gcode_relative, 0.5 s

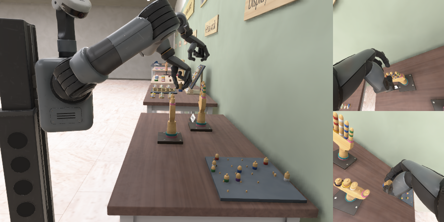R 509 33 1019, -1 1 -100, 95 -31 -1, 9, tips 17 34 123, 25 60 125, 6 59 124, -14 42 56. L 658 196 1123, 0 0 -100, -100 -3 0, 14, tips 17 -25 107, 26 -68 110, 6 -44 75, -13 -40 67. Base. Camera 130 -974 1156, 29 93 -23, 96 -29 3

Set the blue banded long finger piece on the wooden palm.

T1 G91 G1 X-14.3 Y59.5 Z-38.0 A-0.3 B-0.3 C1.7 S0.0
T2 G91 G1 X0.0 Y0.0 Z0.0 A0.0 B0.0 C0.0 S14.1
